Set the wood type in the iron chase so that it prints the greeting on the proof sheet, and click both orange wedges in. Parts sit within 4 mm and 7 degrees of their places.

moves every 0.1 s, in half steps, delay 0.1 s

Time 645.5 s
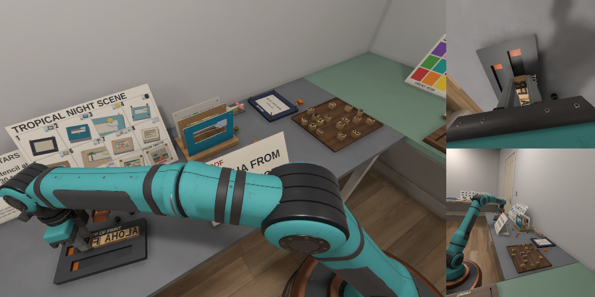C547 R388653306504599484475516596024

R509510496527500507500
R507508496
R505502497510500503500
hold
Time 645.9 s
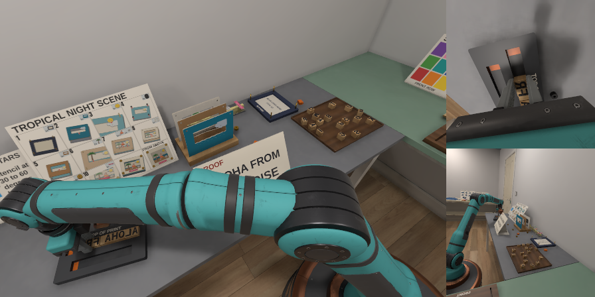C547 R389655306500600499475501597024

hold
hold
R502496499499500502510
R502496499499500502509
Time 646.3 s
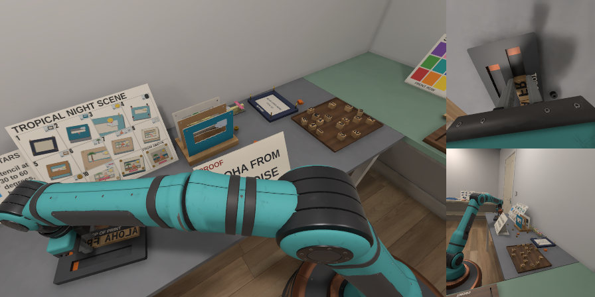C547 R389656306500600500475500597024

R504494499
R509468504
R516436510
R540408529500498500500
